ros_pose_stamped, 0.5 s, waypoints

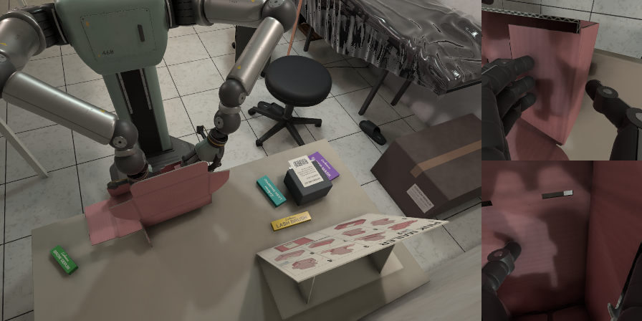R 521 -55 28, -15 8 -98, -99 -3 15, 92, tips 0 -55 144, 23 55 147, 0 55 147, -23 54 146. L 536 109 73, 2 -42 -91, -4 91 -42, 55, tips 0 36 145, 23 -37 146, 0 -37 147, -23 -37 146. Base. Camera 1057 -25 898, -51 28 -81, 39 92 7
right_pose: {position: {x: 0.5206, y: -0.0549, z: 0.0279}, orientation: {x: 0.714, y: -0.694, z: -0.083, w: 0.025}}
right_gripper: {position: 0.0922}
right_thumb: {thumb_x: 0.0000, thumb_y: -0.0550, thumb_z: 0.1441}
right_index: {index_x: 0.0230, index_y: 0.0555, index_z: 0.1466}
right_middle: {middle_x: 0.0000, middle_y: 0.0549, middle_z: 0.1466}
right_ring: {ring_x: -0.0230, ring_y: 0.0545, ring_z: 0.1464}
left_pose: {position: {x: 0.5356, y: 0.1094, z: 0.0726}, orientation: {x: -0.021, y: 0.977, z: -0.214, w: 0.005}}
left_gripper: {position: 0.0550}
left_thumb: {thumb_x: 0.0000, thumb_y: 0.0357, thumb_z: 0.1445}
left_index: {index_x: 0.0230, index_y: -0.0370, index_z: 0.1465}
left_middle: {middle_x: 0.0000, middle_y: -0.0370, middle_z: 0.1465}
left_ring: {ring_x: -0.0230, ring_y: -0.0367, ring_z: 0.1464}
base: {forward: 0.0000, left: 0.0000, turn_left: 0.000}

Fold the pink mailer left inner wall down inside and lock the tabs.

right_pose: {position: {x: 0.5163, y: -0.0571, z: 0.0135}, orientation: {x: 0.712, y: -0.693, z: -0.104, w: 0.048}}
right_gripper: {position: 0.0909}
right_thumb: {thumb_x: 0.0000, thumb_y: -0.0549, thumb_z: 0.1452}
right_index: {index_x: 0.0230, index_y: 0.0551, index_z: 0.1469}
right_middle: {middle_x: 0.0000, middle_y: 0.0541, middle_z: 0.1468}
right_ring: {ring_x: -0.0230, ring_y: 0.0538, ring_z: 0.1466}
left_pose: {position: {x: 0.5371, y: 0.1093, z: 0.0382}, orientation: {x: -0.022, y: 0.999, z: -0.040, w: 0.001}}
left_gripper: {position: 0.0300}
left_thumb: {thumb_x: 0.0000, thumb_y: 0.0232, thumb_z: 0.1431}
left_index: {index_x: 0.0230, index_y: -0.0247, index_z: 0.1459}
left_middle: {middle_x: 0.0000, middle_y: -0.0247, middle_z: 0.1460}
left_ring: {ring_x: -0.0230, ring_y: -0.0245, ring_z: 0.1458}
base: {forward: 0.0000, left: -0.0002, turn_left: 0.000}
